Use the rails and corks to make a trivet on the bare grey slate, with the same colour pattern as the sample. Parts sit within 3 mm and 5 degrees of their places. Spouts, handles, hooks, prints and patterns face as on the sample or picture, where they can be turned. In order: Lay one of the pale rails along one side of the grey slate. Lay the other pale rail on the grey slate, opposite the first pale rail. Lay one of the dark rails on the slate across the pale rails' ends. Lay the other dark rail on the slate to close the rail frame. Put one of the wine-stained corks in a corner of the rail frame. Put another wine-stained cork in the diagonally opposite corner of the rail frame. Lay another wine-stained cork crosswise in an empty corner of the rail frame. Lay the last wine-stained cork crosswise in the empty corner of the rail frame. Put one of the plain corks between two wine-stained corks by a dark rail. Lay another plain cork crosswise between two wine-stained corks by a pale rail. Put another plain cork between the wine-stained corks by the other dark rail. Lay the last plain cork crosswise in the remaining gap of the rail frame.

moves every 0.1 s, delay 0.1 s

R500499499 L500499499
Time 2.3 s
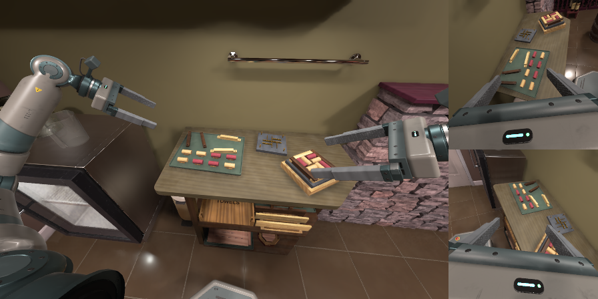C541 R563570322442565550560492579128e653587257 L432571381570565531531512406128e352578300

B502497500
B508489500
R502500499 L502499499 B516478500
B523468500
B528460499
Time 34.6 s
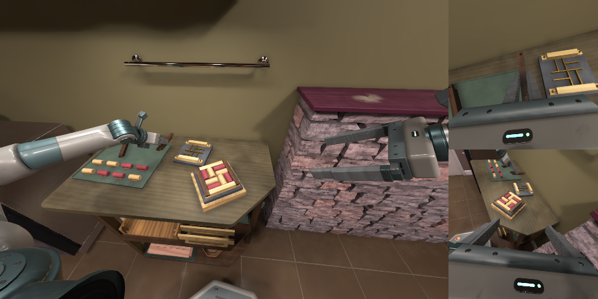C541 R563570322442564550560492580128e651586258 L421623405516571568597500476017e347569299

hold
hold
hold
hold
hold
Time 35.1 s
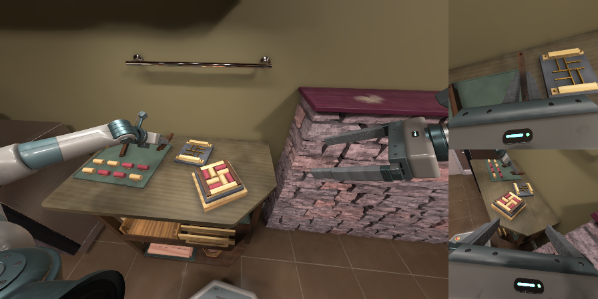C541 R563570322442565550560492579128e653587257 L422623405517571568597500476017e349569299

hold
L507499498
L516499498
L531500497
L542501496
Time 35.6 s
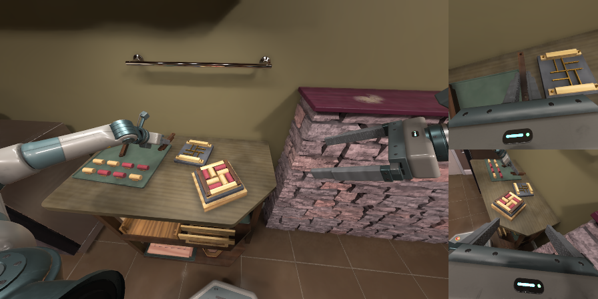C541 R563570322442565550560492579128e653587257 L424623405517571568597500476017e350569300

L548503495
L546505495
L535507496
L524509497
hold
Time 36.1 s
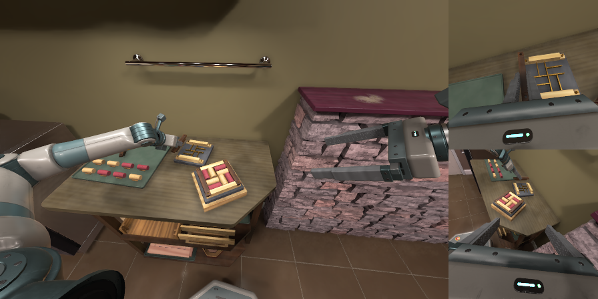C541 R563570322442565550560492579128e653586257 L441625403517571568597500476017e358576310

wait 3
L501499499
hold
hold
L500499499
hold
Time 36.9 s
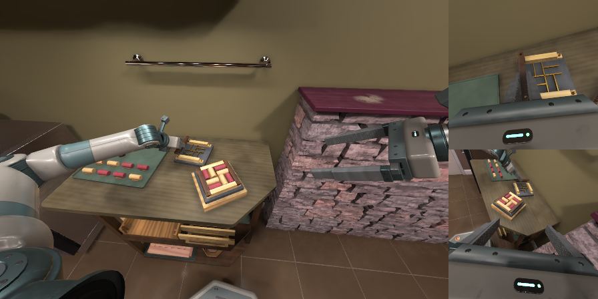C541 R563570322442565550560492579128e653587257 L443627403517571568597500476017e360579312

hold
hold
hold
L499499499
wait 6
L500501499499501500500
L500504498497501501500
L500505498496501501500
L500506498496501501500
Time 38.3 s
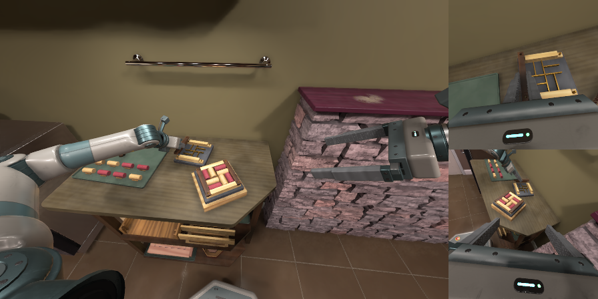C541 R563570322442565550560492579128e653587257 L443628403517572567597500475017e360578311

L500506498
L500505499
L500504500
L501503500
L500502500502500500500
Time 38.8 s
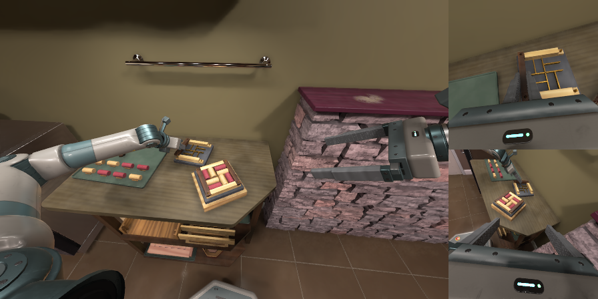C541 R563570322442565550560492579128e653587257 L443630403517574565597499475017e360579312

L500503500503499500500e498499499
L500502499504499499500e499502498
L500503498504499499500
L500504498
L500506498
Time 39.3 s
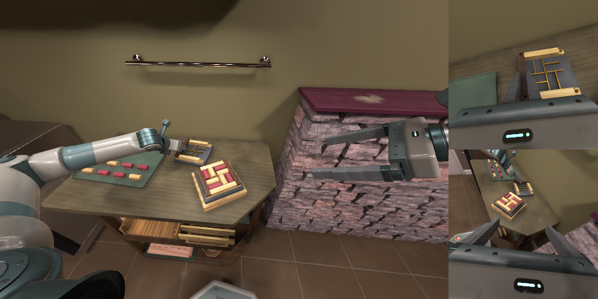C541 R563570322442565550560492579128e653587257 L443632403517571568597500475017e360579311

L500506499
hold
hold
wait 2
L499501498500500500511
hold
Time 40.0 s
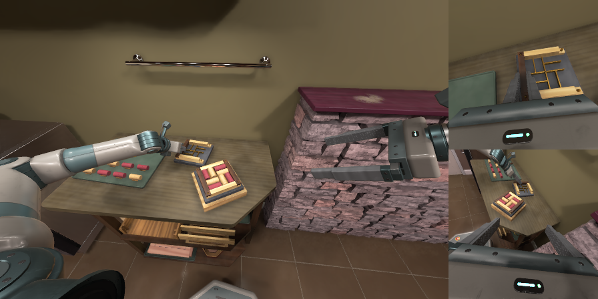C541 R563570322442565550560492579128e653587257 L443633403517571568597500476017e360580311

hold
hold
L501495499
L501490499
L499485495
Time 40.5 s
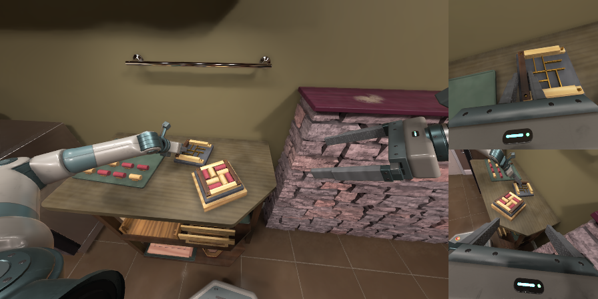C541 R563570322442565550560492579128e653586257 L443633403517571568597500476028e360580311

L497480487
L496482480
L496487478
L497494482
L498498489
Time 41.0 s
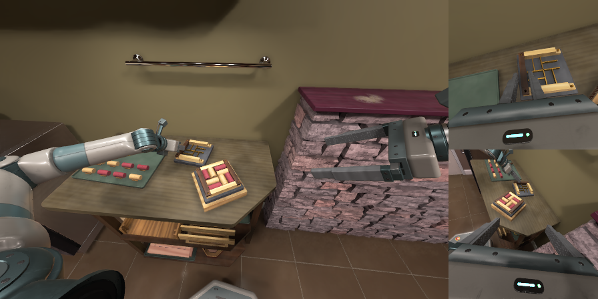C541 R563570322442565550560492579128e653586257 L442627398517571569597500476028e357577309

hold
hold
L500499498500500500472
hold
hold
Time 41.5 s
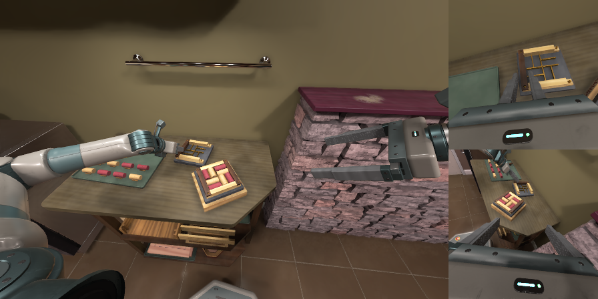C541 R563570322442565550560492579128e653586257 L441627395517571568597500476016e356577307

hold
L501502499
L501507499
L500512499
L500515499
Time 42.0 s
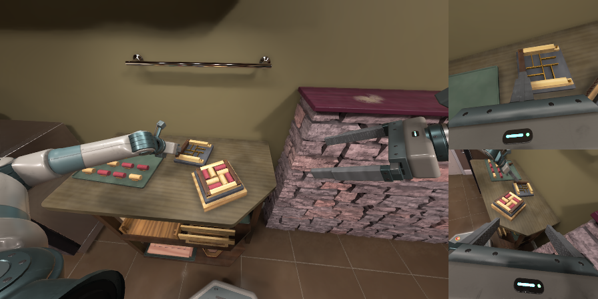C541 R563570322442565550560492579128e653586257 L442629395517571568597500476000e356577307

L499516498
L499521495e501505500
L498525495
L497530494
L497531495
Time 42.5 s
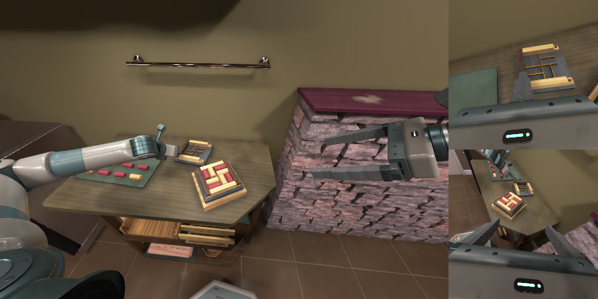C541 R563570323442564550560492579128e652587259 L442630396518568571597500475000e355578308

L497532495
hold
hold
L496531497
hold
